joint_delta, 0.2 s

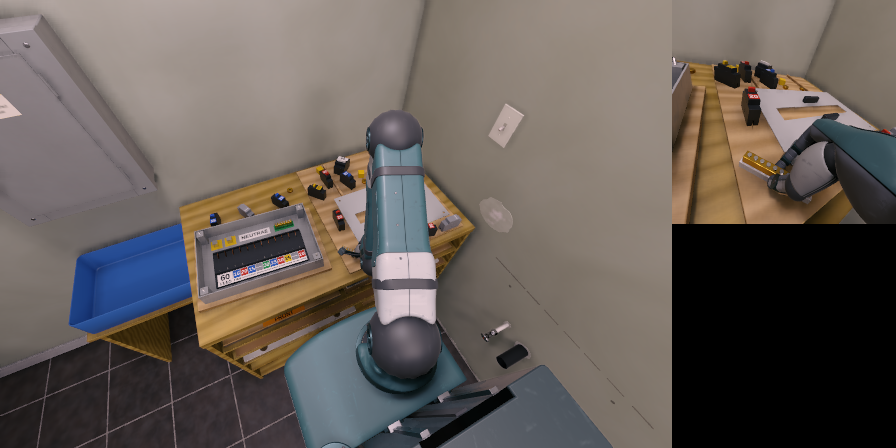R joints 24 56 140 -58 34, 421 -124 31, 29 24 -93, 64 -77 0, 2, tips 15 33 124, 16 56 126, 7 44 71. Torso joints 748. Base. Head -24 54. Camera 7 143 870, 54 -24 -81, -41 -91 0

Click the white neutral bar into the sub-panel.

R500500500500500499t500507498i501494498m500500497 B500500500 E500500
